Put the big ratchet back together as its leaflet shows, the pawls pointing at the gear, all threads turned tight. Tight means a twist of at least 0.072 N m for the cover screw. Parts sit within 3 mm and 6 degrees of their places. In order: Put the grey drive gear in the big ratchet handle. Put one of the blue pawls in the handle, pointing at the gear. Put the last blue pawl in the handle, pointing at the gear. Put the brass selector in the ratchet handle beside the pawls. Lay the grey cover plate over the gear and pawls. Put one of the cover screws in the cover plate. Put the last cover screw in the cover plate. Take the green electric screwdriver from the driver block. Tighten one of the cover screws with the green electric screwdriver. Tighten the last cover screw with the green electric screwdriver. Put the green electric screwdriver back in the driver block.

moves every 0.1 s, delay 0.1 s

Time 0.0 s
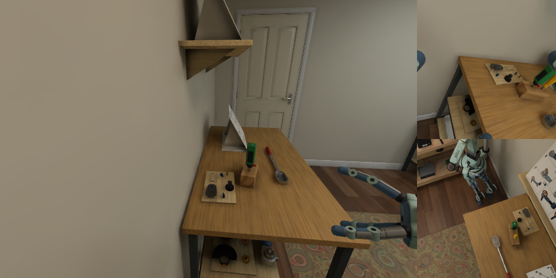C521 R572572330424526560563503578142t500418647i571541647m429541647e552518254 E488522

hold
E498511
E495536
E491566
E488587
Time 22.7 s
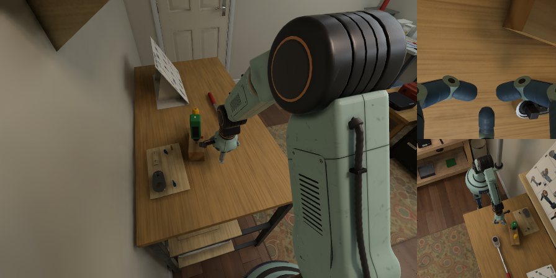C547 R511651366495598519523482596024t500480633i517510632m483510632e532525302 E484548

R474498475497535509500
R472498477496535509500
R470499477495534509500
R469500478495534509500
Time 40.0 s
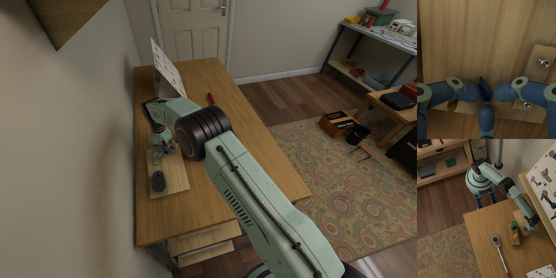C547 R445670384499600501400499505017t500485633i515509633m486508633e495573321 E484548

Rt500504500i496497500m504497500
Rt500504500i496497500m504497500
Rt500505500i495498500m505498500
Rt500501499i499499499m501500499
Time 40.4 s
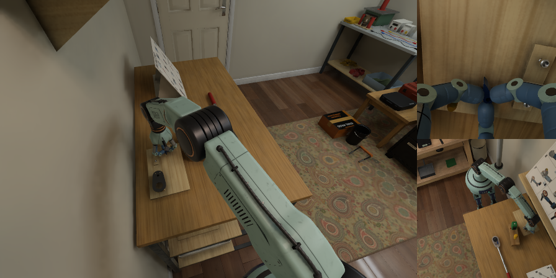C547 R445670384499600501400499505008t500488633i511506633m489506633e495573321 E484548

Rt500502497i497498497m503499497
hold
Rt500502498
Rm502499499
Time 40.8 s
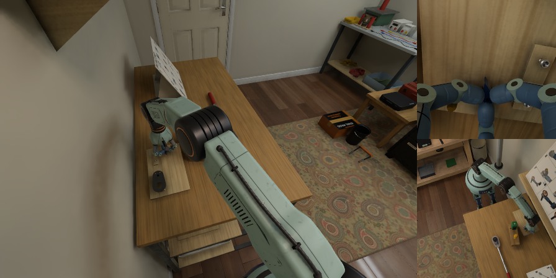C547 R445670384499600501400499505008t500489632i511507633m490505632e495573321 E484548

hold
hold
R500491500
R500480500
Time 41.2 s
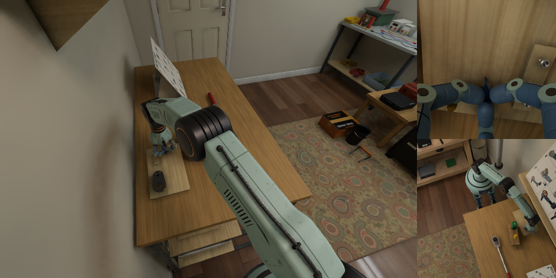C547 R445669384499600500400499505008t500489632i511507633m490505632e495573321 E484548

R501470498499500499500
R505465493
R515466482499501500500
R525469470500502500500
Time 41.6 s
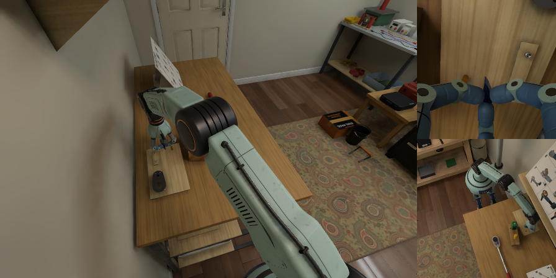C548 R449655381500600500400500505008t500489632i511507633m490505632e498560317 E484548

R530472465500502500500
R533474464500502500500
R537479467499503499500
R542483470499503499500
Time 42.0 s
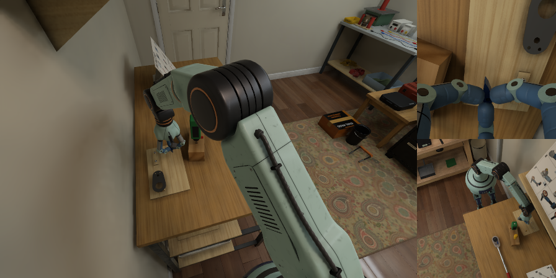C547 R463644366500600500400500509008t500489632i511507633m490505632e508538307 E484548

R547488476499502499500
R550492480499502500500
R551497483499502500500
R552499486499503499500
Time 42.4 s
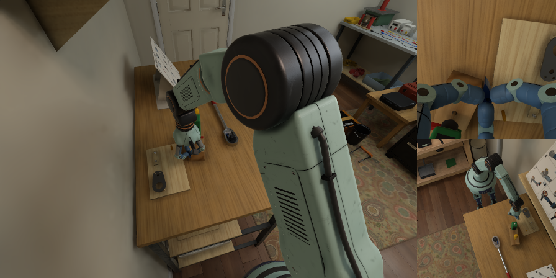C547 R484640357499600500401499512008t500489632i511507633m490505632e521525299 E484548

R553501490
R553502496500502499500
R549505509500503499500
R543508523500503499500i497497497m502500499
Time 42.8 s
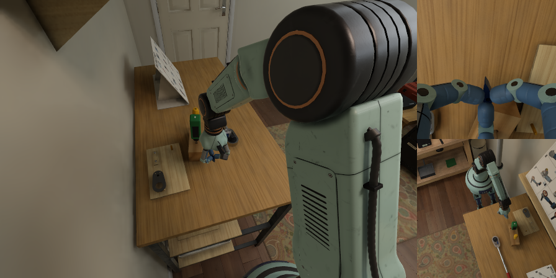C547 R506642356500600500401500516008t500489632i511507633m490505632e530521297 E484548

R533512536500503499500
R523513545500503499500
R516513550500503499500
R513514551
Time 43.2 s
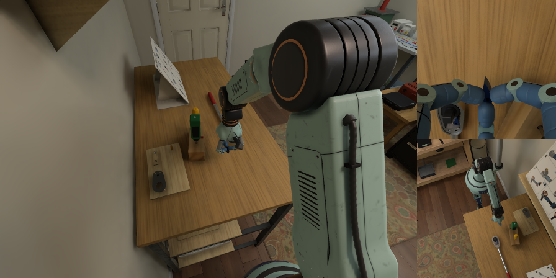C547 R518647374500600499402500520008t500489632i511506632m490505632e533530309 E484548

R512514551501502500500
R512514551501503500500
R512513552
R511514551501502500500
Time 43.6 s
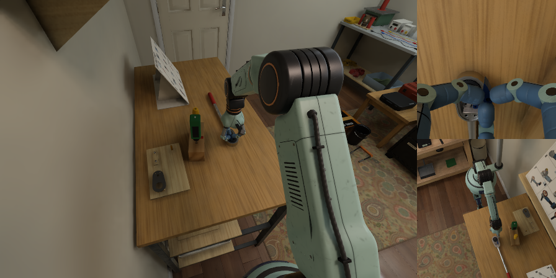C547 R522652393500600499403501523008t500489632i511506632m490505632e534541320 E484548

R510515545
R509516537501502500500
R505517523
R502518510
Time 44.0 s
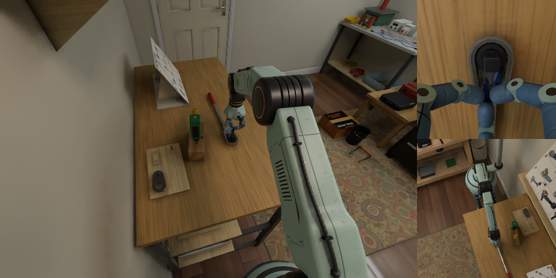C547 R526658411500600499403500526008t500489632i511506632m490505632e536559332 E484548

R500512503
hold
R500500500501500500500
hold
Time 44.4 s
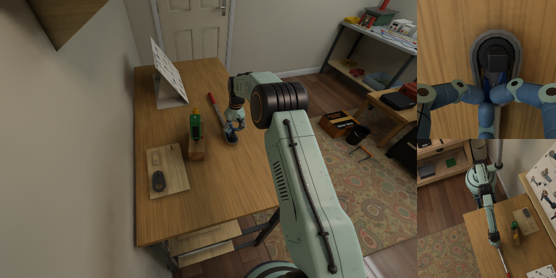C547 R526662413500600500403500526008t500489632i511506632m490505632e536564334 E484548

hold
hold
R499502500501502498500
R499504501501504497500
R499505501501503498500
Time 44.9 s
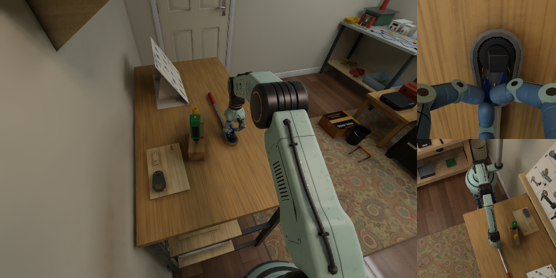C547 R526663413502600501404502528008t500489632i511506632m490505632e536564334 E484548

R500505501501502499500
R501505500
R500505499500501499500
R500505500
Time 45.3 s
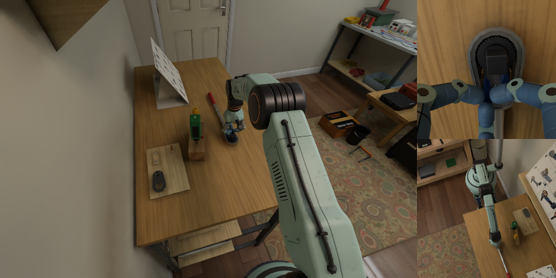C547 R526665413504600502405503530008t500489632i511506632m490505632e535565335 E484548

R500506500
R500506500
R500505500
hold
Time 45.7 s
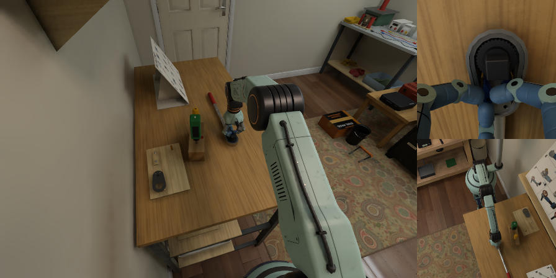C547 R526668413504600502405503531008t500489632i511506632m490505632e535567335 E484548

hold
hold
Rt500501500i498498499m501500500
Rt500501500i499500500m501500500
Rt500498500i502501500m498501500
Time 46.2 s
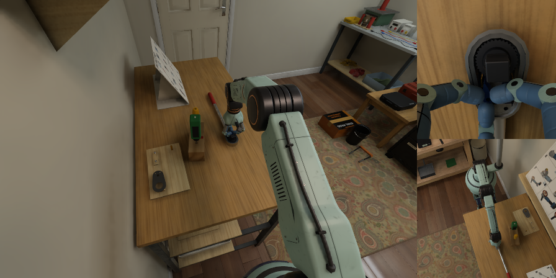C547 R526668413504600502405503531008t500489633i511506632m490506632e535567335 E484548

Rt500495500i504502500m496502500
Rt500493500i505503500m494503500
Ri503502500
Rm497502500
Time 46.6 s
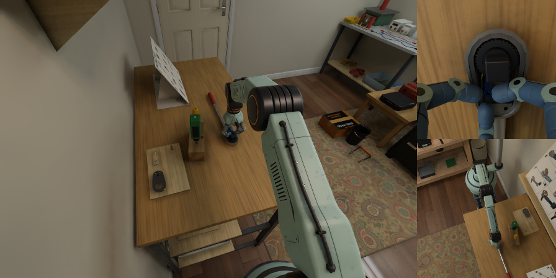C547 R526668413504600502405503531018t500483633i515508633m486508632e535567335 E484548

hold
hold
R500499500
hold
hold
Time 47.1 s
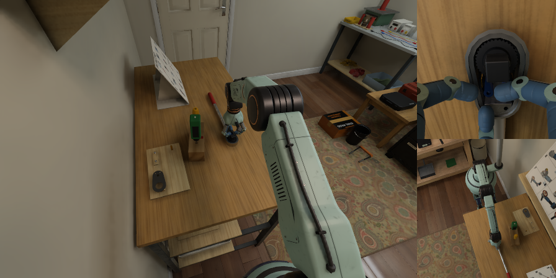C547 R526668413504600502405503531021t500482633i516509632m484509632e535566335 E484548

hold
R500490500500500501500i501501500
R500480499
R498474491499500503500
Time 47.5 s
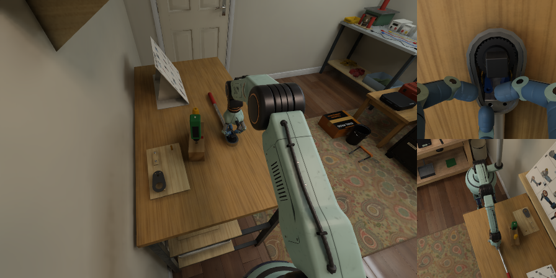C547 R526664413503600502405503531021t500481633i516510632m484509633e535564334 E484548

R496473480500500504500
R494481465502499503500
R491489451503499502500
R489493444503499502500
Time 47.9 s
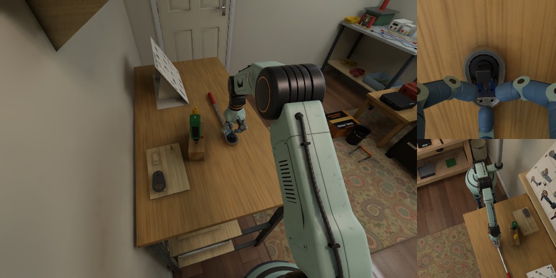C547 R524656402499600504405498530022t500481633i517510633m484509633e536551328 E484548

R488494444503499502500
R489494444504500501500
R489495443504500501500
R486495443503499501500
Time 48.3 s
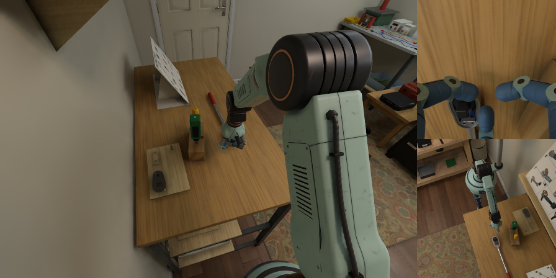C547 R519653378497599511404494529022t500481633i517510633m484509633e535533312 E484548

R482495446503499501500
R475495450503499502500
R468497455502499503500
R460498463501499503500
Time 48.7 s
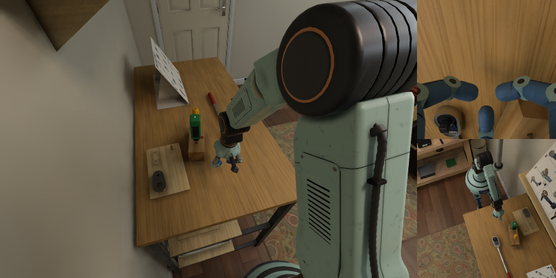C547 R510651355494598517404489527022t500481633i517510633m484509633e533521297 E484548

R453499471500499503500
R449500478499499504500
R447500484499499504500
R445502494499499504500
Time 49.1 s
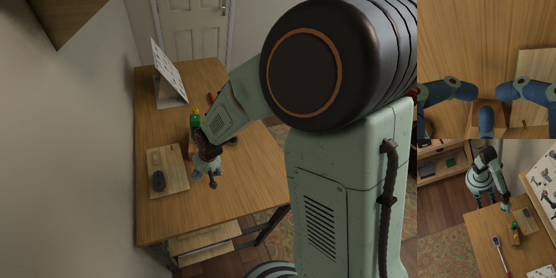C547 R487650342489598517405484526022t500481633i517510633m484509633e524519290 E484548

R446503505499499503500
R452505523497499500500
R460506538495499497500
R472507548494499496500
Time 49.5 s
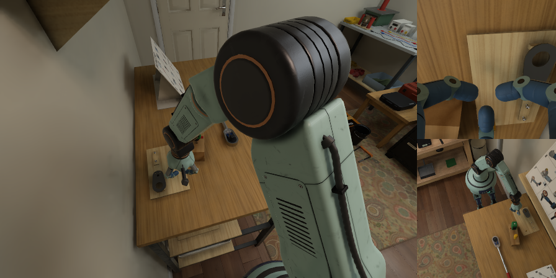C547 R467652350489599513404486525022t500481633i517510633m484509633e513528297 E484548

R479507554495499496500
R482507554495499496500
R483506553496499496500
R484506550497499497500
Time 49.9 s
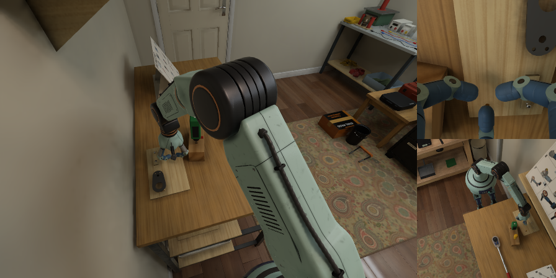C547 R459655370495600505403494525022t500481633i517510633m484509633e507541309 E484548

R485505544497500498500
R489506533498500498500
R493507523499500499500
R496504512
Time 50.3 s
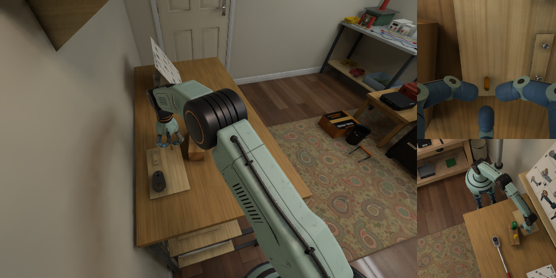C548 R454658387500600499403500524022t500481633i517510633m484509633e500565321 E484548

hold
R499500500501500500500
R500500500
R500501500
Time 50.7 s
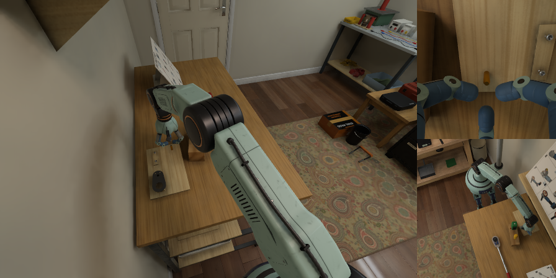C547 R453658388500600500403500524022t500481633i517510633m484509633e500566322 E484548

R500506500
R500513499
R500516499500500499500
R500516500
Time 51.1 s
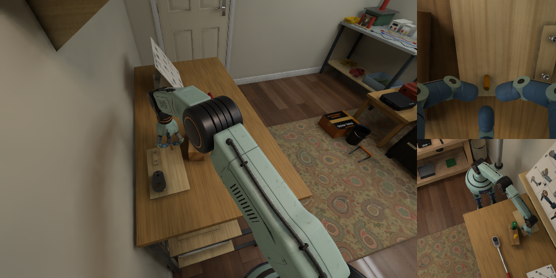C547 R453662388500600500403500524022t500481633i517510633m484509633e500567322 E484548

R500514500
R500511500
R500506500
hold
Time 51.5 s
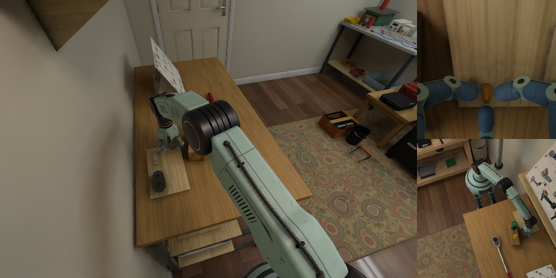C547 R453668388500600500403500524022t500481633i517510633m484509633e499571323 E484548

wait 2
Rt500505500i496497500m504498500
hold
Rt500505500i496497500m504498500
Rt500505500i495498500m504498500
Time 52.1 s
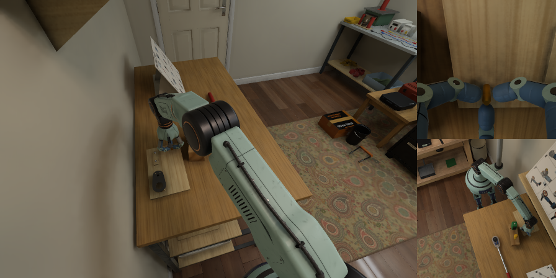C547 R453668388500600500403500524014t500486633i514508633m487508633e499571323 E484548

Rt500504500i495498500m504498500
Rt500505500i495498500m504498500
Rt500503500i498498500m504497500
Rt500501498i498498498m502499498
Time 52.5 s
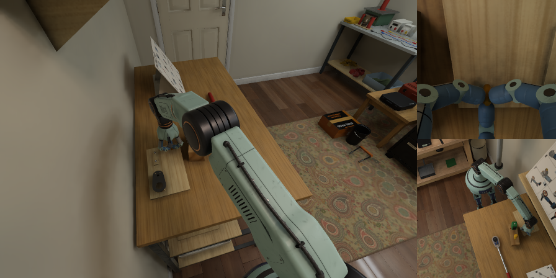C547 R453667388500600500403500524006t500490633i510506633m490506633e499571323 E484548

Rt500503497i495497496m505497496
hold
Rt500503498m504498497
Ri496498497
hold
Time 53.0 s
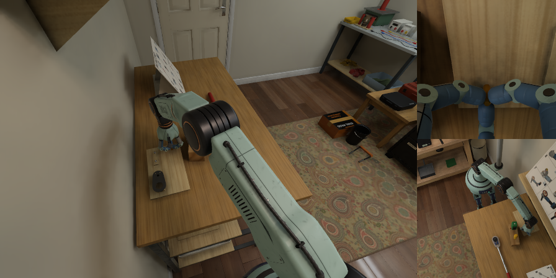C547 R453668388500600500403500524005t500490632i510505633m491505632e499571323 E484548

hold
R500490500
R500478499
R501467496
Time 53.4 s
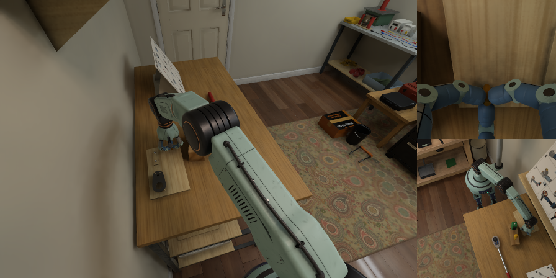C547 R453666388500600500403500524005t500490632i510505632m491505632e499570323 E484548

R503460493
R506453486
R508449479
R508448476
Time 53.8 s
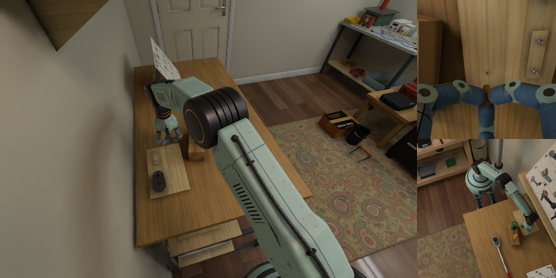C548 R455647384500600501403500524005t500490632i510505632m491505632e503552316 E484548

R508448476
R508448477
R509448477
R513449478499500500500
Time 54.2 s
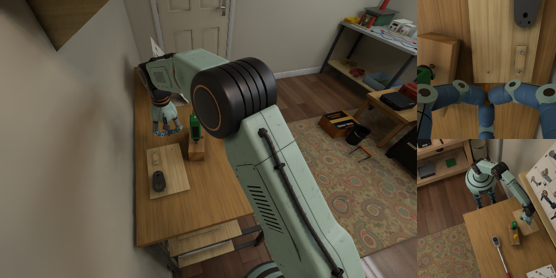C547 R458627375500600501403500524005t500490632i510505632m491505632e508539308 E484548

R519450481
R530458489
R541467498
R549479508
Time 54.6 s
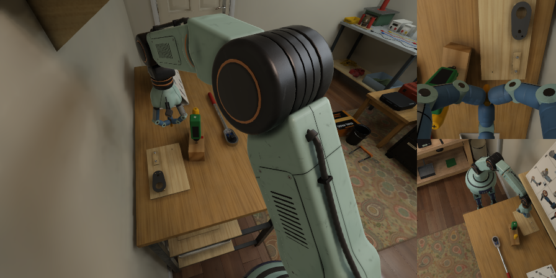C547 R469605367500600501403499524005t500490632i510505632m491505632e519524296 E484548

R553491515
R553501520
R552507523
R548516526
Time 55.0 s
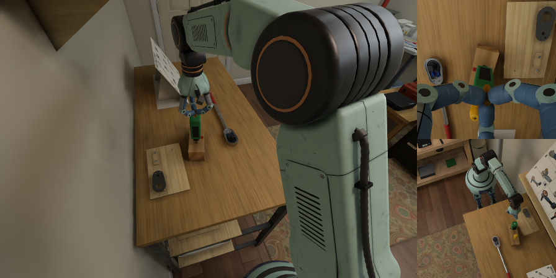C547 R491602374499600500403499524005t500490632i510505632m491505632e528522298 E484548

R541525528
R533534530
R526541531500500499500
R519544530
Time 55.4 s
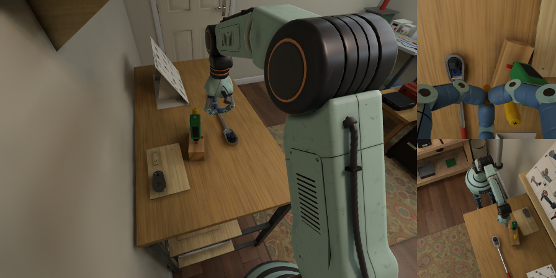C547 R508613386500600499403500524005t500490632i510505632m491505632e532530308 E484548

R516546530500500499500
R515546530
R515548530500500500500
R515547530500500500500
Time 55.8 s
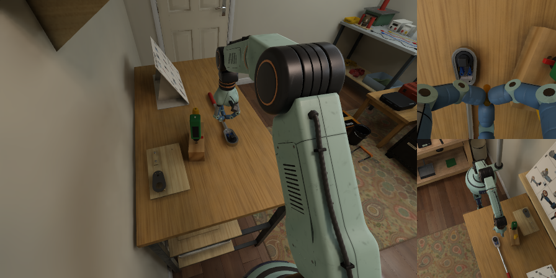C547 R515633399501600498403501524005t500490632i510505632m491505632e533544322 E484548

R515546529
R514543527500500499500
R511538523
R507531514
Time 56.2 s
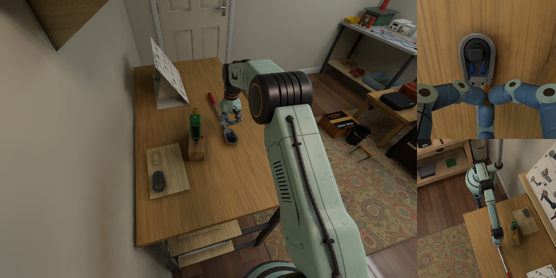C547 R521652411501600497403502524005t500490632i510505632m491505632e534563334 E484548

R503525507
R500513502
hold
R500500500
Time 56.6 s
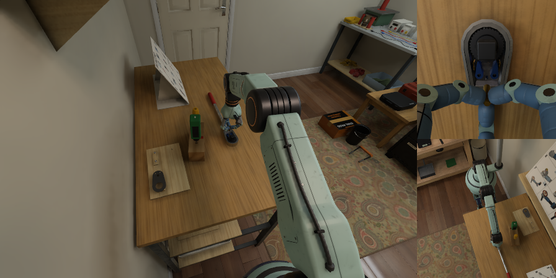C547 R523661414501600497403502524005t500490632i510505632m491505632e534568336 E484548

hold
R500501500
R500502500500501500500
R500504500
